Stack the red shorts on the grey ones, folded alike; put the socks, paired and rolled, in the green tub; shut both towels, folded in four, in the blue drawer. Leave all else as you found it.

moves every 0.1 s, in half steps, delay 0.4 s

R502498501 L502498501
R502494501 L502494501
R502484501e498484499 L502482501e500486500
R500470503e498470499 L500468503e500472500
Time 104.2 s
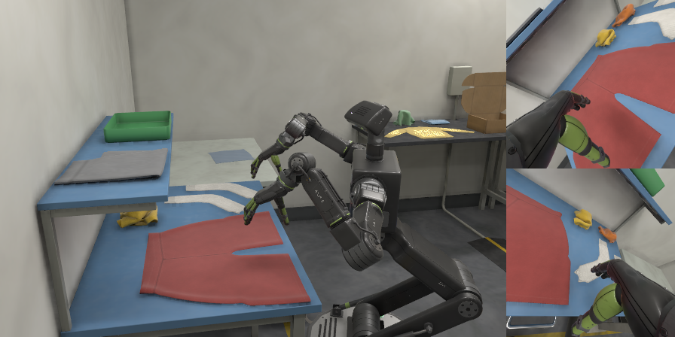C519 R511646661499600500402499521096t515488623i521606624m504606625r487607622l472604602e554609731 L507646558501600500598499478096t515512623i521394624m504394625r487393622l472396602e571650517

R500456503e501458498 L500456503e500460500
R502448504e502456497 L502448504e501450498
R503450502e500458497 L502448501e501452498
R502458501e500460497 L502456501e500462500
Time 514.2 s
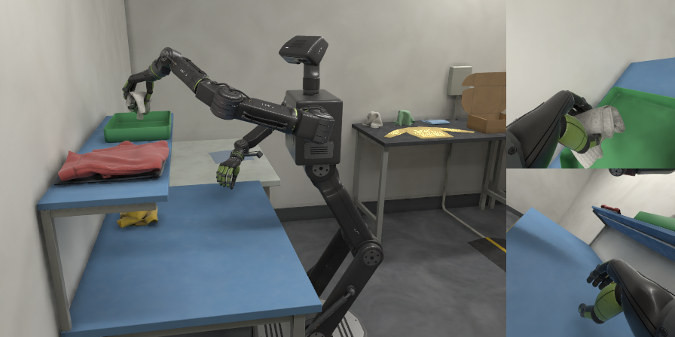C519 R469670702482587454470450418042t515518625i521575625m504576625r487576622l472578610e533611793 L389570658472596509591529471030t515476624i521431626m504430625r488430622l472428609e477561598

L500550497503498507500e496532478
L509548494503498507500e499534470
L524540490503500507500
L537532487
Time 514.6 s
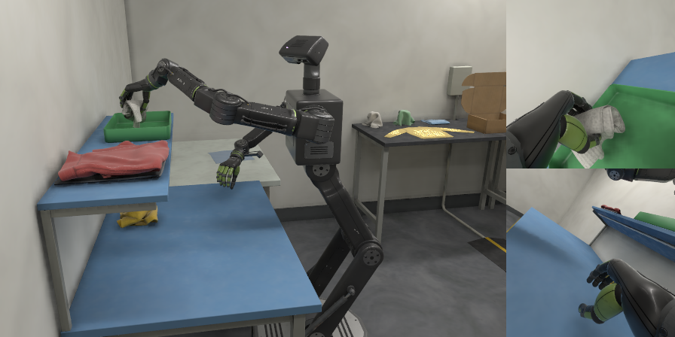C519 R470670702482587454470450418042t515518625i521575625m504576625r487576622l472578610e533611793 L385579659469595510590533471030t515476624i521431626m504430625r488430622l472428609e476565599

L527516490
hold
L503500500
hold
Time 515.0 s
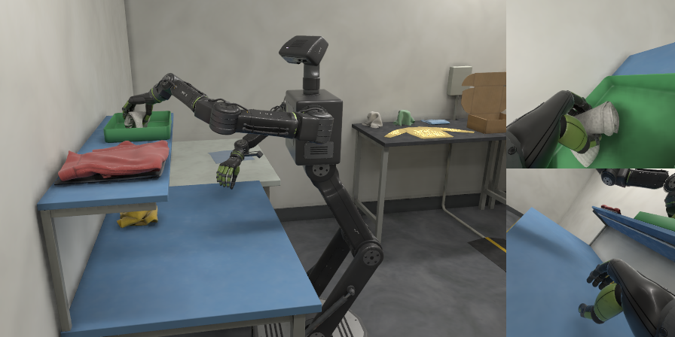C519 R469670702482587454470450418042t515518625i521575625m504576625r487576622l472578610e533611793 L388589658464593511588537472030t515476624i521431625m504430625r488430622l472428610e476572591

hold
hold
hold
L502494497t500503500i500497499m500497500r500497500l500497500
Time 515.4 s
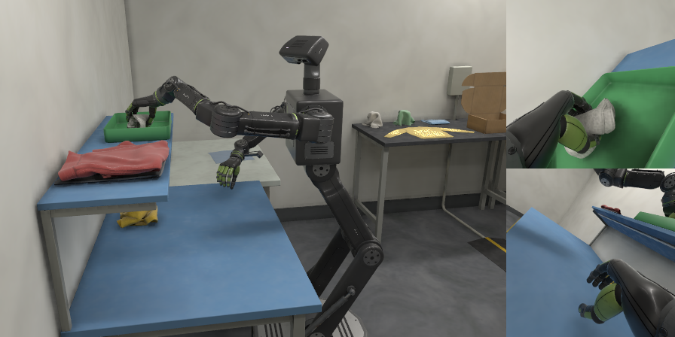C519 R470670702482587454470450418042t515518625i521575625m504576625r487576622l472578610e533611793 L390590658464593511589537472030t515476624i521431625m504431625r488430622l472428610e477573588

L501494498500500497500t500506500i500493499m500494500r500494500l500494500
L503494500499500494500i500493500
L503496500497500493500t500506500i500494500m500494500r500494500l500494500
L504496498497500493500
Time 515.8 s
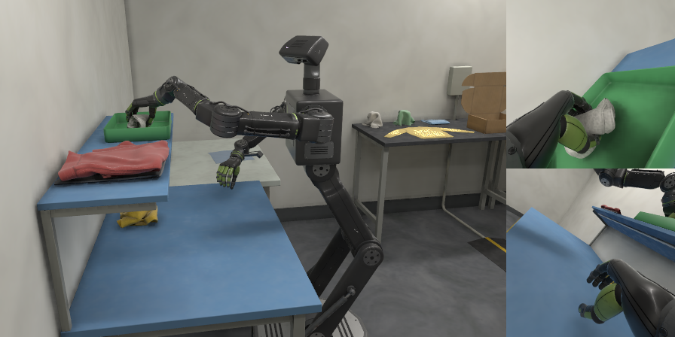C519 R470670702482587454470450418042t515518625i521575625m504576625r487576622l472578610e533611793 L390590658465593511589537472030t515476624i521431625m504430625r488430622l472428610e477573588

L504496498499500494500t500505500i500496500m500495500r500495500l501495500
L502494497498500496500
L502494497498500496500t500505500i500495500m500495500r500495500l500495500
L504496498499500494500
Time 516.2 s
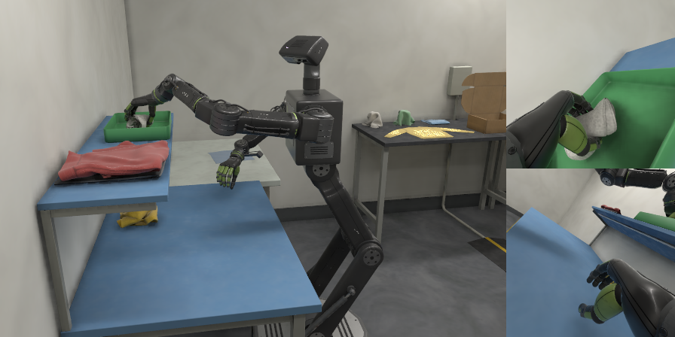C519 R470670702482587454470450418042t515518625i521575625m504576625r487576622l472578610e533611793 L390590658469594510590533472044t515483624i521423625m504424625r488423622l472421610e476572590

L504496498499500494500t500505500i500495500m500495500r500495500l500496500
L503496500498500496500t500504500l500497500
L502496497498500496500t500505500i500496500m500496500r500496500l500497499
L502496497499500494500t500504500i500496500m500496500r500496500l500497499
